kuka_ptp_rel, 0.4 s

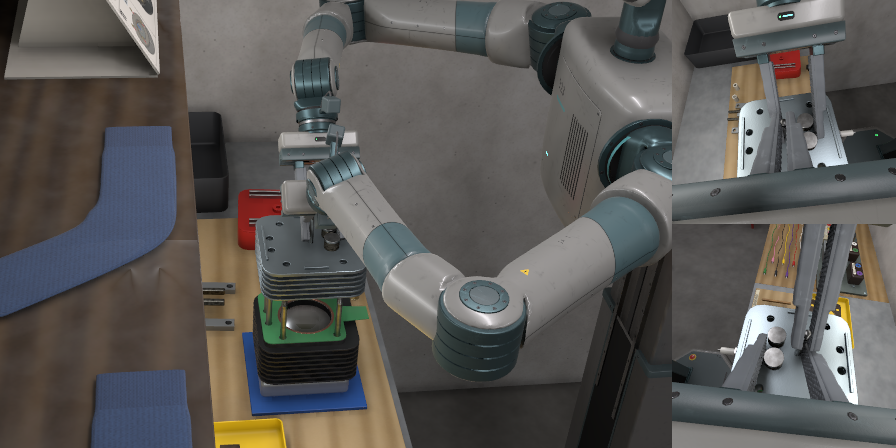R joints 77 42 -79 120 -86 53 -16, 520 -1 318, 0 70 -71, 100 -1 0, 48. L joints 89 41 -89 116 -76 47 -21, 541 -1 358, 0 -71 -71, -100 0 0, 7. Torso joints 889. Base. Camera 796 1455 1394, -16 -80 -58, -99 15 6

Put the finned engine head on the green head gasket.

R: PTP_REL {A1 -0.99, A2 0.00, A3 -0.40, A4 -0.28, A5 -0.82, A6 -0.54, A7 -0.56}
R: GRIP(38.4)
L: PTP_REL {A1 -0.90, A2 -0.03, A3 -0.41, A4 -0.02, A5 -0.93, A6 -0.59, A7 -0.19}
L: GRIP(0.0)
